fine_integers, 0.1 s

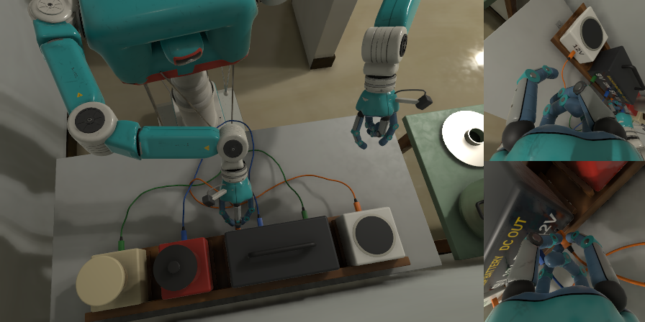R 611 33 62, 68 -13 -72, -71 13 -70, 0, tips 0 -13 122, 13 0 125, 0 -17 79, -9 0 123. L 537 377 188, 66 -6 -75, 75 -5 66, 0, tips 0 -18 96, 21 0 123, 0 16 68, -21 0 123. Base. Camera 724 9 840, -32 9 -94, 26 97 1
61115,3333,6250,-16244,19492,-7903,0,0,-1310,12153,1259,0,12511,0,-1691,7905,-871,0,12287,53727,37662,18795,18506,17271,6376,0,0,-1756,9584,2150,0,12310,0,1636,6778,-2138,0,12327,0,0,0

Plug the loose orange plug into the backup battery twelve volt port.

61413,3242,6222,-16004,19257,-8122,0,0,-1229,12126,30,0,11927,0,-1714,7818,180,0,11724,53787,37665,18759,18509,17275,6371,44,0,-2307,8521,2171,0,12313,0,1632,7623,-2118,0,12322,-5,0,-5
